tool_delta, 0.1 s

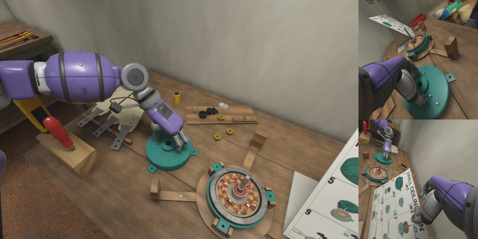R 478 170 55, 0 100 0, -34 0 94, 16, tips 17 25 106, 17 69 108, 6 43 74, -10 40 66. L -34 445 317, 0 100 0, -88 0 47, 60, tips 15 -10 124, 24 -84 125, 6 -84 125, -10 -40 66. Base. Head 32 47. Camera 491, 0 73 68, 100 0 0

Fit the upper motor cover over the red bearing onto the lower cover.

R500500500500500500501t500500500i500500500m500500500r500500500 L500500502500500500499t500498500i500501500m500501500r500500500 B500500500
